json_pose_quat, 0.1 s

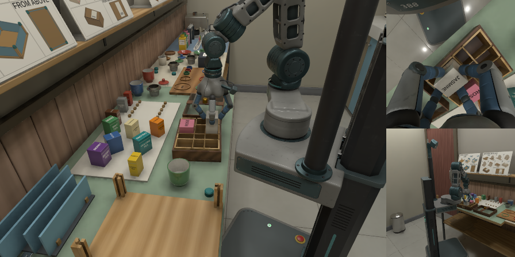R 325 7 114, 0 -1 -100, 88 47 0, 41, tips 0 -30 156, 37 0 157, 0 30 156, -37 0 157. Base. Camera -85 760 600, 47 -70 -54, -84 -54 -2
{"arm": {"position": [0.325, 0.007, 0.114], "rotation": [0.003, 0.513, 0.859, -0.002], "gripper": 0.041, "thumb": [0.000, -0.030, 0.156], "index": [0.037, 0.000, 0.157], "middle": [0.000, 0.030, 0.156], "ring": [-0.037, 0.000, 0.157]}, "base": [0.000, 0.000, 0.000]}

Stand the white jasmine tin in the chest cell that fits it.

{"arm": {"position": [0.325, 0.007, 0.101], "rotation": [0.003, 0.513, 0.858, -0.001], "gripper": 0.026, "thumb": [0.000, -0.026, 0.155], "index": [0.024, 0.001, 0.153], "middle": [0.000, 0.022, 0.153], "ring": [-0.023, 0.000, 0.153]}}
